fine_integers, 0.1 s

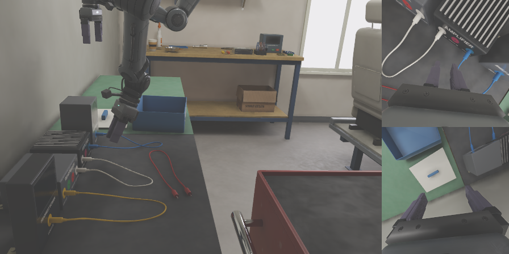R 515 3 375, 0 0 -100, 0 100 0, 94. L 300 318 91, 33 29 -90, 66 -75 0, 27. Base. Camera -149 1301 511, 17 -93 -33, -98 -20 4
51538,300,37517,0,-31412,-6,9400,30039,31763,9140,-27305,-10266,-6225,2708,0,0,0

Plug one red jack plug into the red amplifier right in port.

51533,309,37517,0,-31416,0,9400,27438,33130,9039,-26096,-12232,-6147,3008,4,1,0
